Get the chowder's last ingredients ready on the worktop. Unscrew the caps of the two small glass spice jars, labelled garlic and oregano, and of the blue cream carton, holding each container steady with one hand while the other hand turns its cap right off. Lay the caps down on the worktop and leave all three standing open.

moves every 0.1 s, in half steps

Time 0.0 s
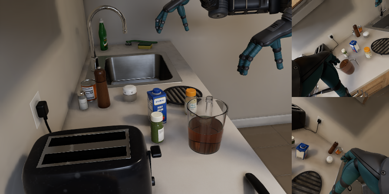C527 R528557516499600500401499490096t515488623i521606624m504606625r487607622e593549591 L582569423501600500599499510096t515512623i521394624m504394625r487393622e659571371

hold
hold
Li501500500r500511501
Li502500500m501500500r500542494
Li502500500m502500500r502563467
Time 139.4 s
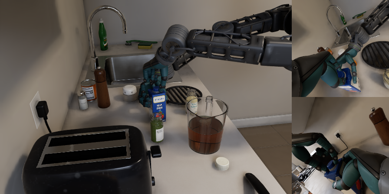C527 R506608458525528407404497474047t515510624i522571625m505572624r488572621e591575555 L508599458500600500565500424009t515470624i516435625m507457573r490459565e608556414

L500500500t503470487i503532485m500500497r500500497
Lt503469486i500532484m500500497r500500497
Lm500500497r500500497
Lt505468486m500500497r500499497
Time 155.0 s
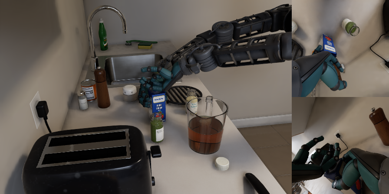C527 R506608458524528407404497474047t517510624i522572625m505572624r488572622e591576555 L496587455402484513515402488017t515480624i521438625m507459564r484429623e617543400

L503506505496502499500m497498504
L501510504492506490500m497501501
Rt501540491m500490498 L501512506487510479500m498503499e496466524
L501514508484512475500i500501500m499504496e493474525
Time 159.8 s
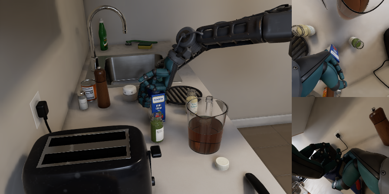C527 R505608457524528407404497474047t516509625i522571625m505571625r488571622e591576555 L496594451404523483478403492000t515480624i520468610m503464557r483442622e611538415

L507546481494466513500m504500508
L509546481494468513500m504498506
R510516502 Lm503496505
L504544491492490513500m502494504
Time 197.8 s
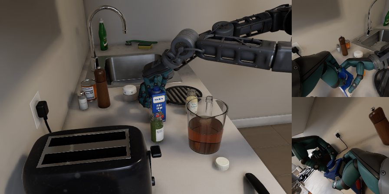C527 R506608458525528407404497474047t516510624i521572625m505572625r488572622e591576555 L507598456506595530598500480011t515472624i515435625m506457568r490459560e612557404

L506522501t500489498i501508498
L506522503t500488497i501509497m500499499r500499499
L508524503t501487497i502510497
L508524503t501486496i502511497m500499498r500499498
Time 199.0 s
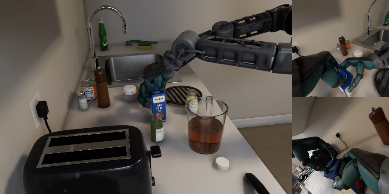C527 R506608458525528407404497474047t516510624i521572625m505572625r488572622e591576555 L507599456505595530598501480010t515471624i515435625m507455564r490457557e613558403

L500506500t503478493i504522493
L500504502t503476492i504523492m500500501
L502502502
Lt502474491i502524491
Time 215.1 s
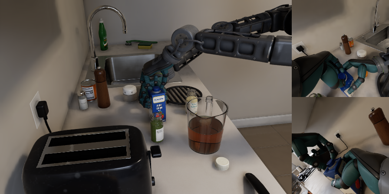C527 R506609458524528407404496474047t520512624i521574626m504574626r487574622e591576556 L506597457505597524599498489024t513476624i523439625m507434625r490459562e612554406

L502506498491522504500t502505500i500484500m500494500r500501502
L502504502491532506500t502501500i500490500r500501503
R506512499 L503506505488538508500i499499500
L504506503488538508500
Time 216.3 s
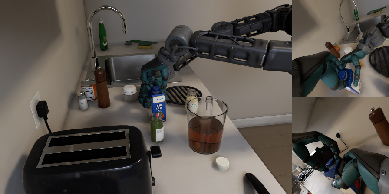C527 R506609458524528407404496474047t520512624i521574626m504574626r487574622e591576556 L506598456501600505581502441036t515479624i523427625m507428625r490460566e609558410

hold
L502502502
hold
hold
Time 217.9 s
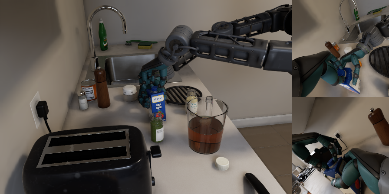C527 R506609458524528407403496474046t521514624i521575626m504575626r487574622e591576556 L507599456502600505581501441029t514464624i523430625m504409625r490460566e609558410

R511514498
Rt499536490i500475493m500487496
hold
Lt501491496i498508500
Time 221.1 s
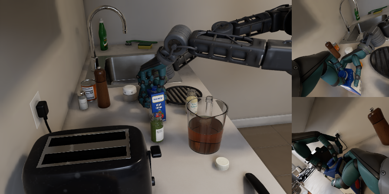C527 R506609458524528407403497474046t520513624i522575626m504574626r487574622e591576557 L506598457502600505581501442032t514470625i523435627m504409625r490460566e608558412

hold
hold
L503502505e498494500
L506502503e503494494
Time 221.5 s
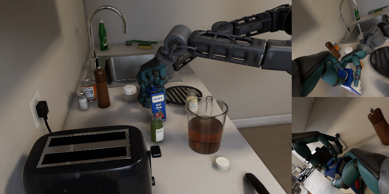C527 R506609458524528407403497474046t520513624i522575626m504574626r487574622e591576556 L506598457502600504581501442032t514469625i524435627m504409625r490460566e608558412

R509512496 L508502501
L508502501
R508512499
L502500502
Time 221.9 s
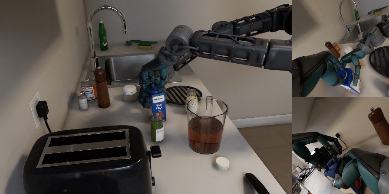C527 R506609458524528407403497474046t520513624i522575626m504574626r487574622e591576556 L507598456501600505581502442031t513468625i524434627m504409625r490460566e609557410

L502500502
hold
hold
hold
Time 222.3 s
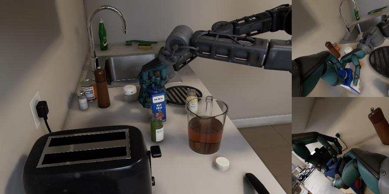C527 R506609458524528407403497474046t520513624i522575626m504574626r487574622e591576556 L507598456501600505581502442031t513467625i524434627m504409625r490460566e609557410

L502502500
L504502499
L505500497
L505500497
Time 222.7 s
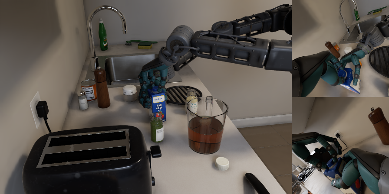C527 R506609458524528407403497474046t520513624i522575626m504574626r487574622e591576556 L507598456501600505581502441030t513466624i525433627m504409625r490460566e610558409

hold
hold
hold
hold
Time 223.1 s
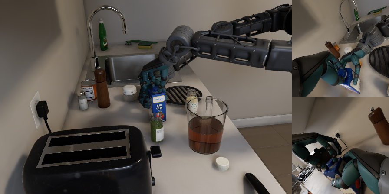C527 R506609458524528407403497474046t520513624i522575626m504574626r487574622e591576556 L507598456501600505581502441030t513466624i525432627m504409625r490460566e610558409

hold
Lt504480494
Lt504478493
hold
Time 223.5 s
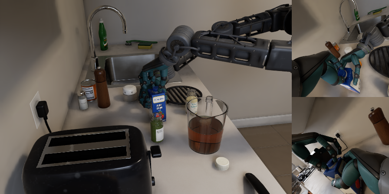C527 R506609458524528407403497474046t520513624i522575626m504574626r487574622e591576556 L507598456501600505581502441030t513466625i525432627m504409625r490460566e610558409

hold
hold
Rt497537490r501496500
hold
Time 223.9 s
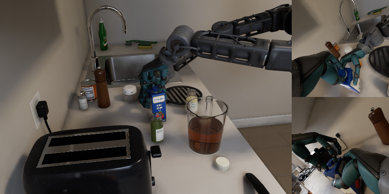C527 R506609458524528407403497474046t520513624i522575626m504574626r488574622e591576556 L507598456501600505581502441030t513466625i525432627m504409625r490460566e610558409

hold
hold
hold
hold
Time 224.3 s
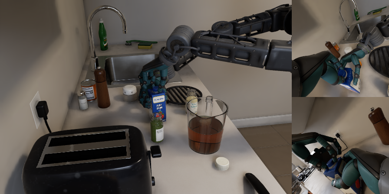C527 R506609458524528407403497474046t519513624i522575626m504574626r488574623e591576557 L507598456501600505581502441030t513466625i525432627m504409625r490460566e610558409

hold
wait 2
Li496511498
Li497509499
hold
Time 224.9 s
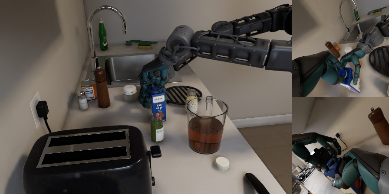C527 R506609458524528407403497474046t520513624i522575626m504574626r488574623e591576557 L507598456501600505581502441030t514464625i523429628m504409625r490460566e610558409

Rr500494499 Lt503481494i498514498
L502502502t502482494
hold
Lt502481494i498513498
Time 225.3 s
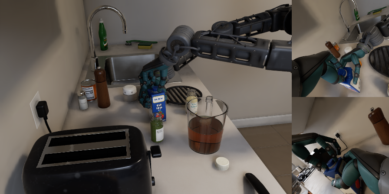C527 R506609458524528407403497474046t520513624i522575626m504574626r488574623e591576556 L507598455501600505581502441029t514464625i523429629m504409625r490460566e610558408

hold
hold
hold
hold
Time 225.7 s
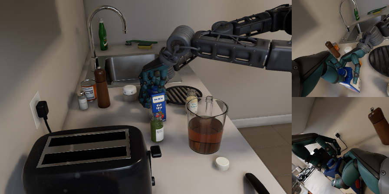C527 R506609458524528407403497474046t520513624i522575626m504574626r488574623e591576556 L507598455501600505581502441029t514463625i522428629m504409625r490460566e610558408

Lt501486496i499510499
Lt500495499i500504500
L499502504t500501500i500499500m500499500
L497502506t500503499i499497499m500496500
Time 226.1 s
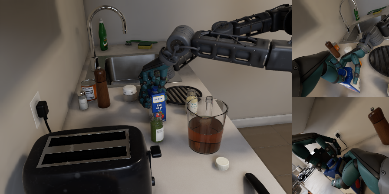C527 R506609458524528407403497474046t519513624i522575626m504574626r488574623e591576556 L507598455501600505581502441032t514465626i522428629m504409625r490460566e610558409

Lt500504499i499495499m500494500
L501500504t500523497i499484496m501486500
L501492504t501525497i501489497m501489500
L501482504t501518498i502496497m501496500
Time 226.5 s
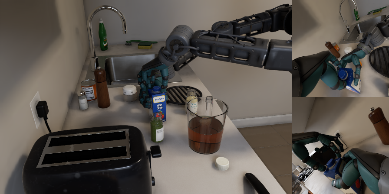C527 R506609458524528407404497474047t519513624i522574626m504574626r488574623e591576557 L507598456501600505581502441063t515484624i521415626m505396625r490460566e609557410

L501476506501508496500t500504500i502503499m501505500
L501474506501516494500t500497501m501508500
L501484506501516496500i501502500m501509500
Lm500509500
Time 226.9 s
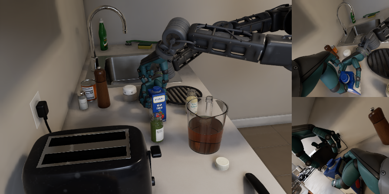C527 R506609458524528407404497474047t519513624i522574626m504574626r488574623e591576557 L507593457504600505577500436063t515488624i523418625m506402625r490460566e607556415

Li500501500m500509500
Lm500509500
Lm500509500
Lm500507500
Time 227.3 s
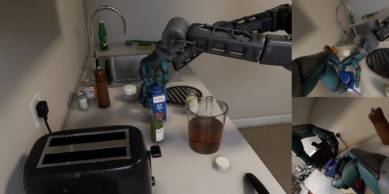C527 R506609458524528407404497474047t519513624i522574626m504574626r488574623e591576557 L507593457504600505576500434056t515487624i523419625m506414625r490460566e607556415

Lt500503501i499495501m500512497
Lt500512501i497486501m499527485
Lt500520500i495481500m499535466
Lt500520498i494483498m500526459
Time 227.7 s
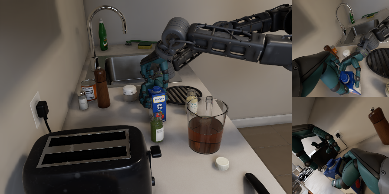C527 R506609458524528407404497474047t519513624i522574626m504574625r488574623e591576557 L507593457504600505576500435057t515495625i521409626m505438615r490460566e607556415

Lt500513498i495489498m501511468
Rt499537490m501488497 Lm501503486
Lm501501494
Lm500500497
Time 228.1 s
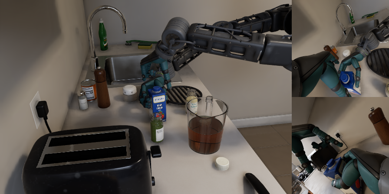C527 R506609458524528407404497474047t519513624i522574626m505574626r488574623e591576557 L507593457504600505576500435070t515512623i516396624m506457577r490460566e607556415

R504512499 L502500500
hold
hold
hold
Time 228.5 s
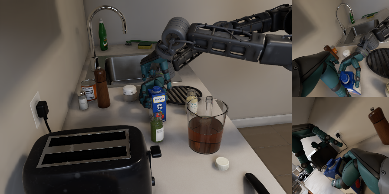C527 R506609458524528407404497474047t519513624i522574626m505574626r488574623e591576557 L507593457504600505576500435071t515512623i516396624m506456575r490460566e607556415

hold
hold
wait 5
Rt500537490r500495499
hold
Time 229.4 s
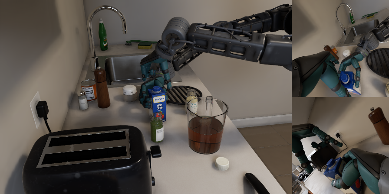C527 R506609458524528407404497474047t519513624i522574626m505574626r488574622e591576557 L507593457504600505576500435071t515512623i516396624m506456575r490460566e607556415

hold
hold
hold
L502502500t500484501i499512501
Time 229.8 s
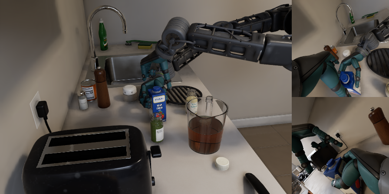C527 R506609458524528407404497474047t520513624i522574626m505574626r488574622e591576556 L507593457504600505576500435070t515511623i516396624m506456575r490460566e607556415

hold
L502504500t500486500i500513500
Lt500488500i500511500
L502504500t500486500i500512500
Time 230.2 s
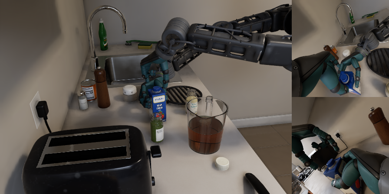C527 R506609458524528407404497474047t520513624i522574626m505574626r488574622e591576556 L507593457504600505576500435041t515491624i515414625m506456575r490460566e607556415

Lt500486500i500512500
L502504500t500499500i500503500
Lt501492499i501509499m500500498r500500499
L502504500t500499500i500505500m500500499r500500501
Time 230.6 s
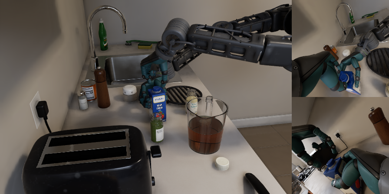C527 R506609458524528407404497474047t520513624i522574626m505574626r488574622e591576556 L507594457504600505576500435029t515483624i515423625m506456574r490460565e607556414

L502504500t500497500m500500501
L502506500t500493499i500508499m500500501r500499500
L502506500t501480496i502520495m500500497r500500497
L502508500t500501500i500499500m500499500r500501500
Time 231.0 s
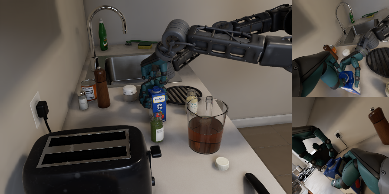C527 R506609458524528407404497474047t520513624i522574626m505574626r488574622e591576556 L507595457504600505576500435011t515472623i516435624m506457573r490459565e607557414

L502508500m500500501r500500501
L502510500
L502512500
L502512500
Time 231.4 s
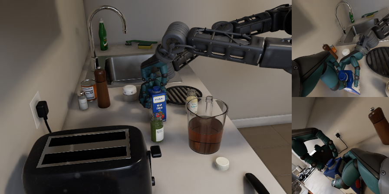C527 R506609458524528407404497474047t520513624i522574626m505574626r488574622e591576556 L507597457504600505576500435022t515480624i515427625m506456574r490459566e607557414

L502512498
L502512498
L502510500
L502506500
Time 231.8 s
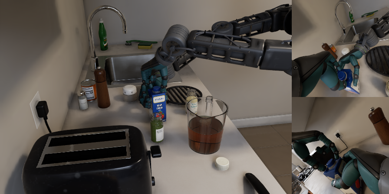C527 R506609458524528407404497474047t520513624i522574626m505574626r488574622e591576556 L507598457504600505576500434023t515480624i515427625m506456574r490459566e608558414

Rt501537490m499488497
hold
hold
Lt500496500i500504500
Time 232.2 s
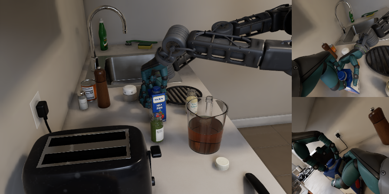C527 R506609458524528407404496474046t520513624i522574626m504574626r488574622e591576556 L507599457504600505576500434023t515480624i515427625m506456574r490459566e608559414

hold
L500502502t500496500i500504500
Lt500496500i500504500
Li500504500
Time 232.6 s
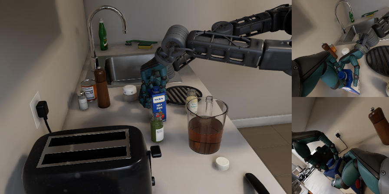C527 R506609458524528407404496474046t520513624i522574626m504574626r488574622e591576556 L507599457504600505576500435015t515475624i516432625m506457574r490459566e607559414

Lt500497500i500504500
Lt500502500i500504500
Li500504500
Lt500494499i500505499
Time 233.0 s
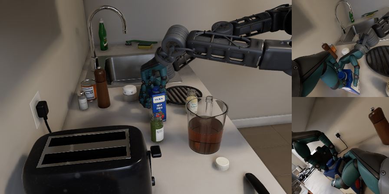C527 R506609458524528407404496474046t520513624i522574626m504574626r488574622e591576556 L507599457504600505576500434015t515476624i516436626m506457574r490459566e607559414

Lt502479495i503518494m500500497r500500498
Lt503467488i505529486r500500497
Lt504465486i506532484m500500497r500500497
L502500500i506533483m500500497r500500497
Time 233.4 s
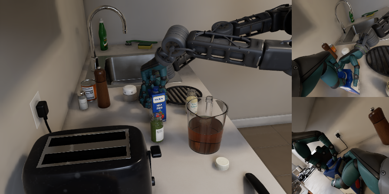C527 R506609458524528407404496474046t520513624i522574626m504574626r488574622e591576556 L507599457504600505576500435010t515472624i516438625m506456571r490459563e607559414

Lt504465486i506533484m500500497r500500497
Lt504465485m500500497r500500497
Lm500500497r500500497
hold
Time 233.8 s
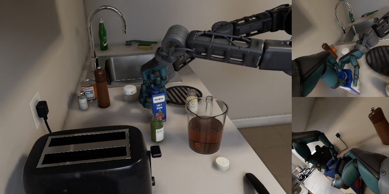C527 R506609458524528407404496474046t520513624i522574626m504574626r488574622e591576556 L507599457504600505576500434010t515472624i515437625m506456567r490459559e607559414

Lm500500497r500499497
hold
Lm500500497
Rt499538490i498476493r500496500 Lm500499498r500499499
hold
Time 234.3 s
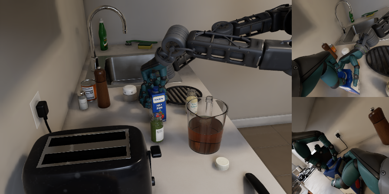C527 R506609458524528407404496474046t520513624i522574626m504574626r488574623e591576556 L507599457504600505576500434010t515472624i515437625m506456563r490458556e607559414

hold
hold
Rr500494499
hold
hold
L502498500
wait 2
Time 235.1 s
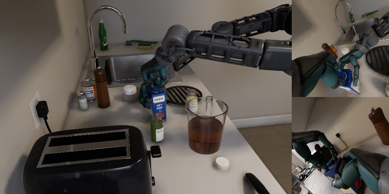C527 R506609458524528407404496474046t520513624i522574626m504574626r487574623e591576556 L507599457504600505576500434010t515472624i515437625m506455563r490457556e607559414

Lr500504502
hold
hold
Lr500502501
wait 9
